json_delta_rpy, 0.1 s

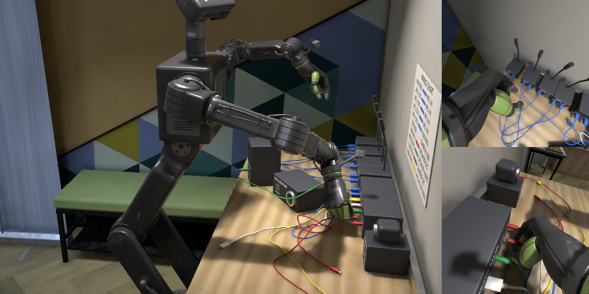R 539 -100 29, 43 5 -90, -5 -99 -8, 0, tips 18 35 106, 19 55 108, 6 45 63, -10 43 56, -22 42 51. L 418 390 292, 29 -47 -83, -60 -77 23, 13, tips 15 -27 124, 15 -67 125, 7 -43 74, -10 -40 66, -21 -39 60. Base. Camera 454 -1557 794, -21 91 -35, 98 22 0

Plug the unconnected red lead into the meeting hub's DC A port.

{"right": {"position": {"x": 1.6, "y": 0.4, "z": -0.1}}}
